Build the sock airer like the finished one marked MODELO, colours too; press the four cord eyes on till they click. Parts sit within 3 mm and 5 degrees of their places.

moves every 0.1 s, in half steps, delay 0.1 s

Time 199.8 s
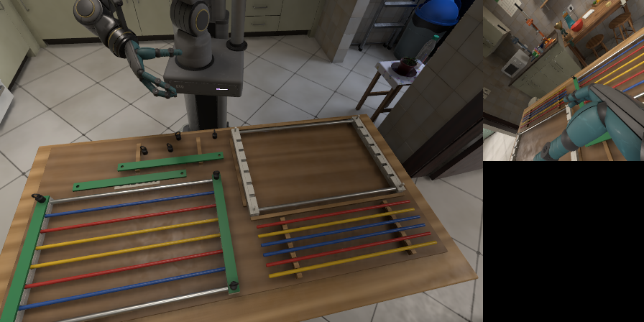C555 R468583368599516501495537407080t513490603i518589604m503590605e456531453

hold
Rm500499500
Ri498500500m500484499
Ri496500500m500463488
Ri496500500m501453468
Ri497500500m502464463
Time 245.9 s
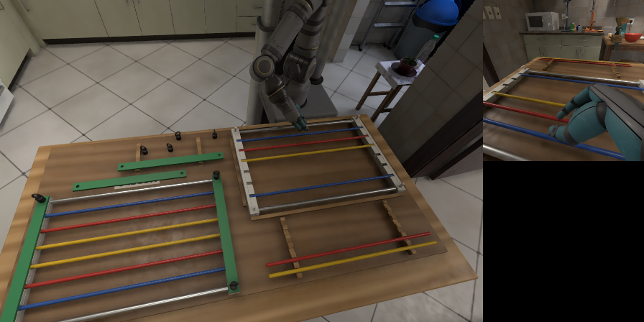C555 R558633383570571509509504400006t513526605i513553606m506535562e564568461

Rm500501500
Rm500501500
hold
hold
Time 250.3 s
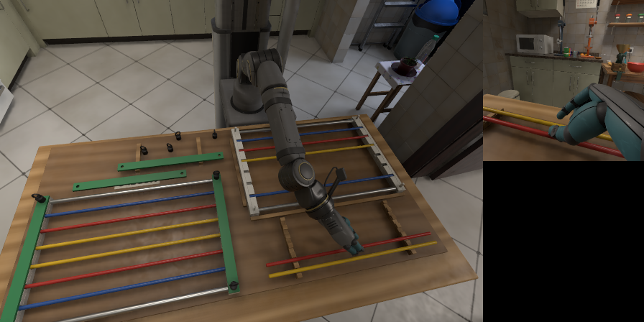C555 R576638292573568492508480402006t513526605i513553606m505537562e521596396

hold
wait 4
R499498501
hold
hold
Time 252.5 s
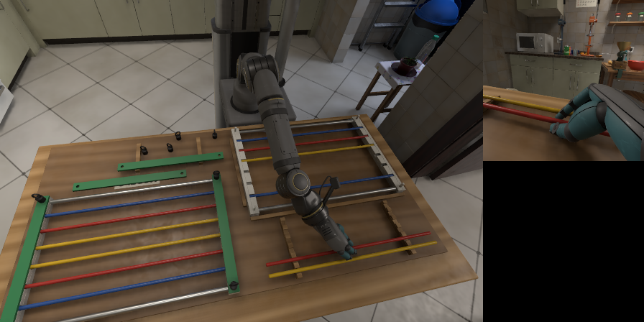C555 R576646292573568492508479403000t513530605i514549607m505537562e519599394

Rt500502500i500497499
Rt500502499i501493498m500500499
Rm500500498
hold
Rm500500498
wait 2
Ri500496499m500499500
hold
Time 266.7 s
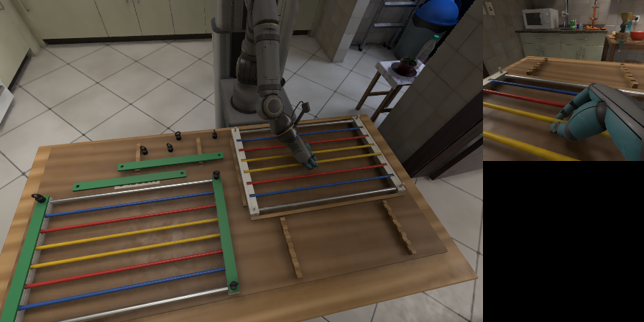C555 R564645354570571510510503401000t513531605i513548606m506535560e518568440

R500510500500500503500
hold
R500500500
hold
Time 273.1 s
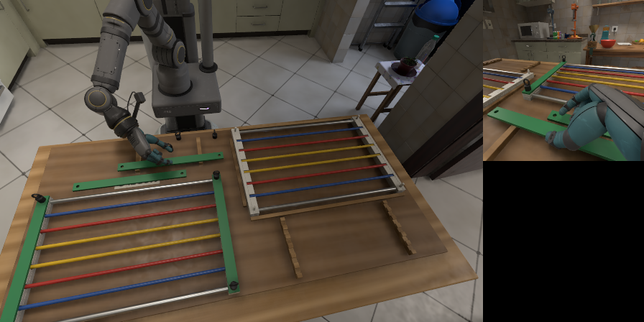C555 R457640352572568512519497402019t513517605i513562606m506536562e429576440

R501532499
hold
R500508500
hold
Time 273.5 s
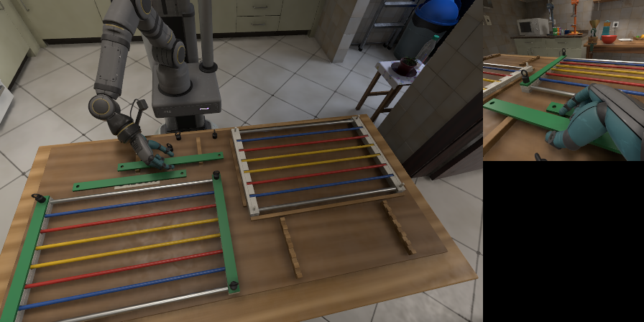C555 R457646352572568513519499402019t513517605i513562606m506536562e428577438

hold
hold
Rt500506500i500494500
hold
Ri500494500
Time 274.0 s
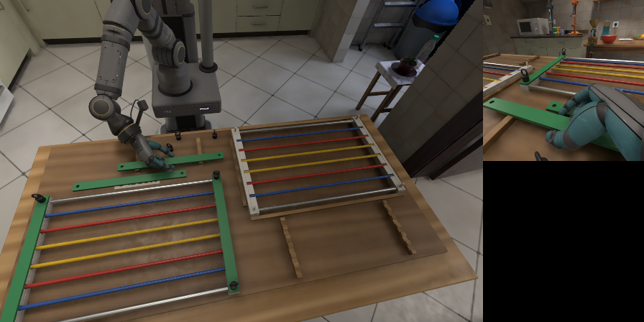C555 R457646352572568513519499402015t513519605i513559606m506536562e428577438

Rt500505500i500494500
Rt500501499i500497499
Rt501505499i501493498m500500499
Rt500508498i501491497m500500497
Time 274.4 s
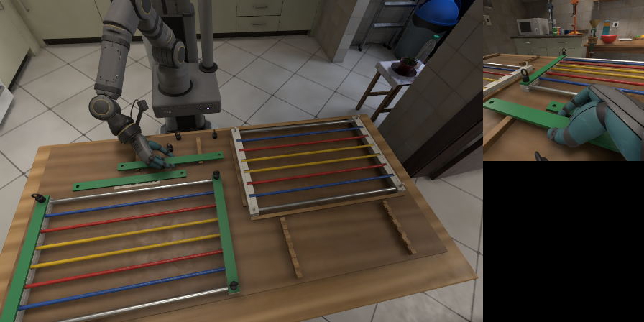C555 R457646352572568513519499402011t513522605i513555606m506536562e428577438

Rt501509498i501492498
Rt501509498m500500497
Rm500500497
Ri501492498
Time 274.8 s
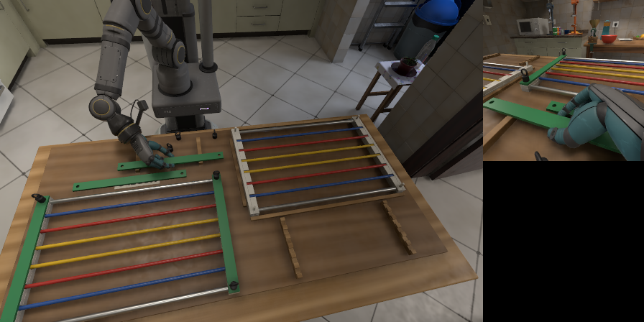C555 R457646352572568513519499402010t513522604i513555605m506536558e428577438

Rm500500497
hold
hold
Rm499499500
hold
hold
Rm500499501
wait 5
R499486499
R499472499
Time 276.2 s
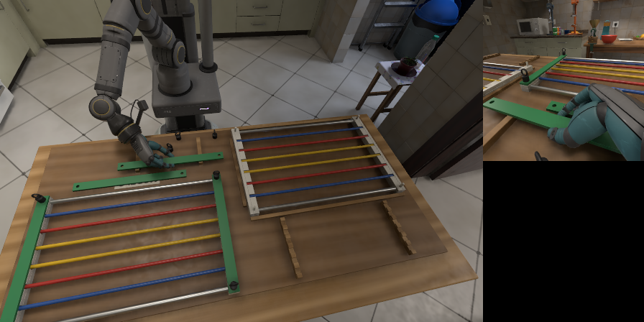C555 R457646352572568513519499402009t513522604i513555605m505535557e428577438

R500456500500508500500
R503446500500516500500
R511442503500526500500
R520446502500534500500
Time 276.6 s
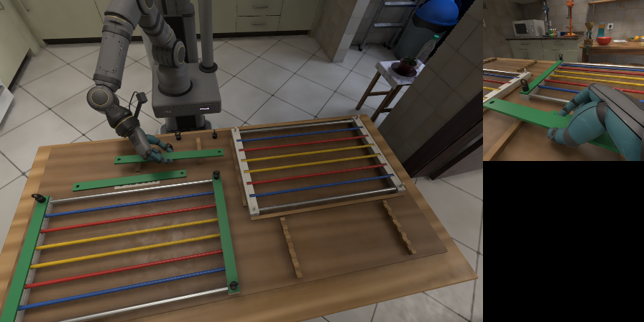C555 R457639352573568509513499401009t513522604i513555605m505535557e429575441

R533456503500540500500
R544468503500544500500
R552482503500544500500
R557492501500544500500
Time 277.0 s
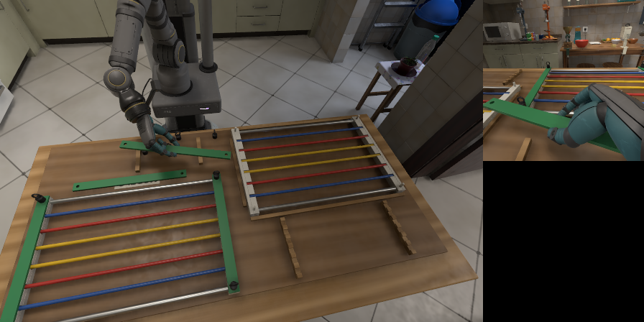C555 R463631352573568492489499401009t513522604i513555605m505535557e434570452

R557498501500542500500
R558500503500542500500
R558500503499540499500
R559500501497538497500
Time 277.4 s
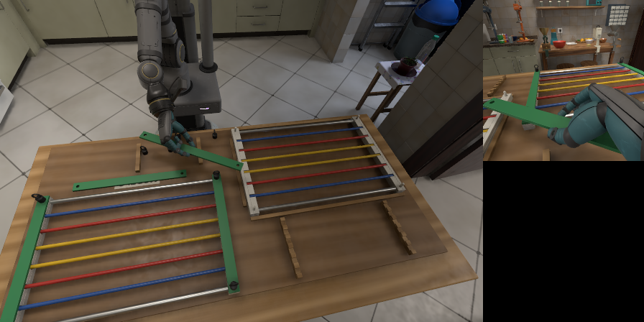C555 R473631351568568473464499407009t513523604i513555605m505535557e438569459

R559500501496538496500
R562500501496540496500
R562498501497542497500
R559500501500544497500
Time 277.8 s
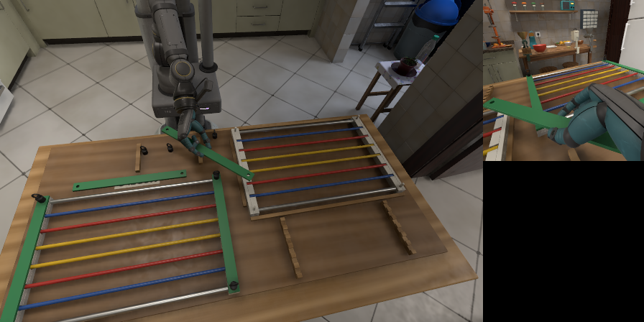C555 R484631351562566457444498417009t513523604i513555605m505535557e441569460

R557500501504546501500
R554500501506546503500
R557500501507546504500
R558500500503544503500
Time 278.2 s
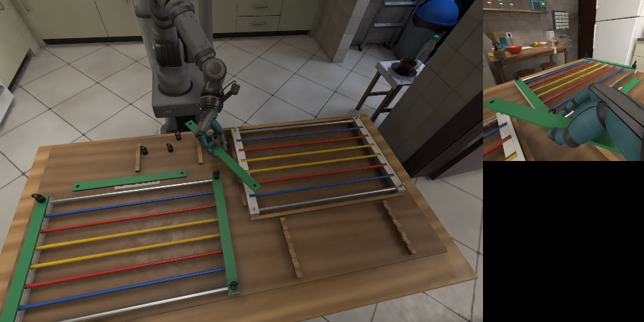C555 R493631351548567443424499436009t513523604i513555605m505535557e444570453

R561500500501544501500
R561502500500544500500
R558508500500546500500
R554518501500544500500
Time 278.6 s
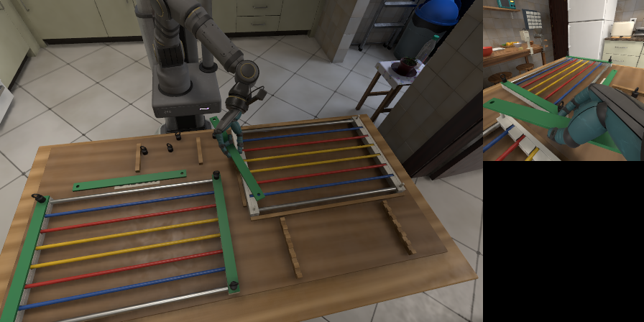C555 R503631350531568434409500458009t513523604i513555605m505535557e452576442

R540532502500538500500
R524538501499530501500
R508530500499520501500
hold
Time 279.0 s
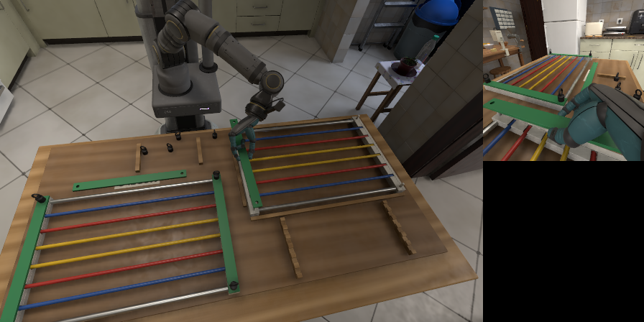C555 R510636350515568429402499479009t513523604i513555605m505535557e464586433

hold
hold
hold
hold
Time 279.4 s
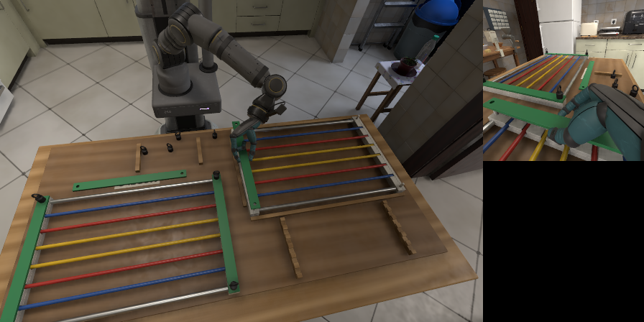C555 R510638350513568428402499481009t513523604i513555605m505535557e466588432

hold
hold
R497498497
hold
hold
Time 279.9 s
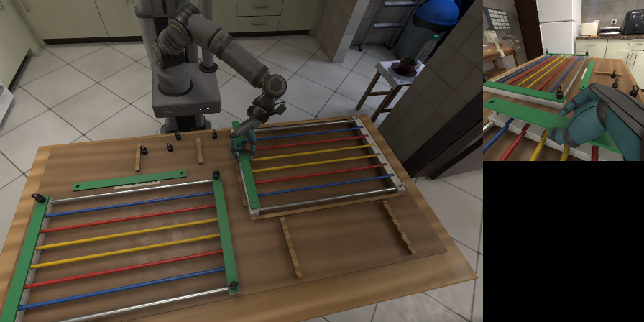C555 R510638350513568428402499481009t513523604i513555605m505535557e466588432

hold
R500504500
R500510500499498501500
R500514500
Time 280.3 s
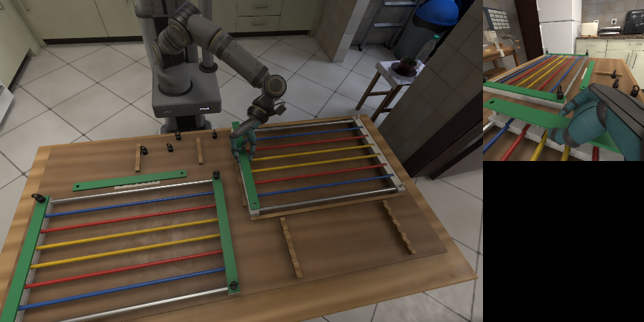C555 R510638350513568428402499481009t513523604i513555605m505535557e466588432

R499514499
R499516499
R499516499
R499520501
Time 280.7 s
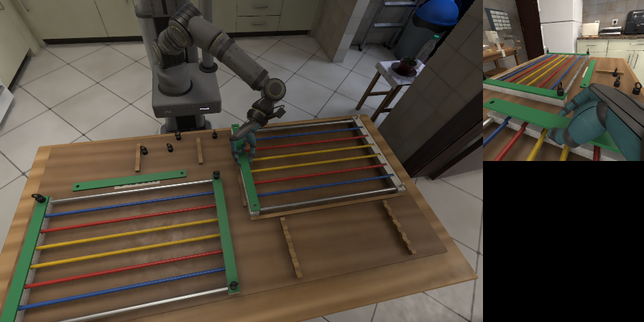C555 R510641350513568428402498481009t513523604i513555605m505535557e466589432

R499522501
R499518501
R499510499
hold
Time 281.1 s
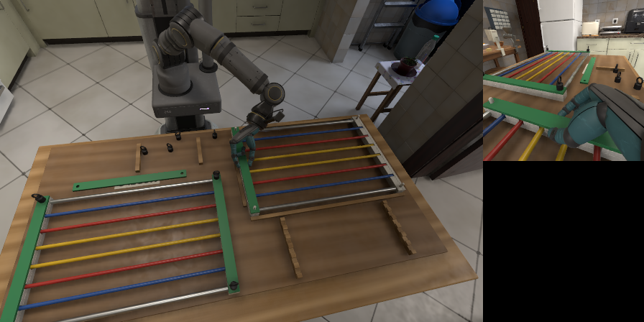C555 R510644350513568428402498481009t513523604i513555605m505535557e467590431

R499500499501500501500
hold
hold
hold
